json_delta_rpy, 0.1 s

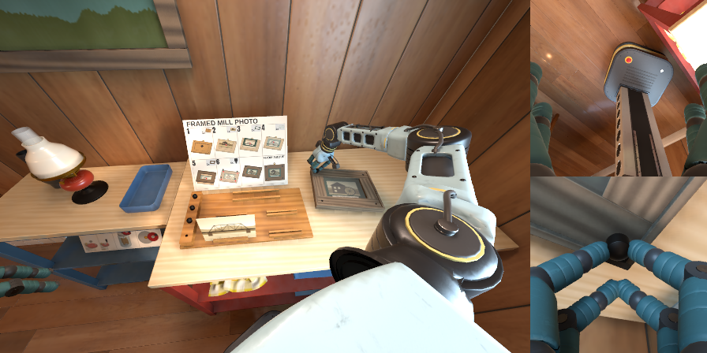R 462 -591 56, 24 -4 -97, 19 98 0, 11, tips 18 -13 129, 19 14 130, -19 4 130, -19 -5 130. L 391 280 267, 0 0 -100, 32 -95 0, 112, tips 19 66 131, 19 -66 131, -19 -66 131, -19 66 131. Base. Head -36 46. Camera 115 -45 619, 56 -41 -72, -59 -81 0

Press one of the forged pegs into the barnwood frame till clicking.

{"right": {"position": {"x": 0.8, "y": 0.1, "z": -3.8}, "grip": 0.00}, "left": {"position": {"x": -0.2, "y": 0.4, "z": 0.0}}}
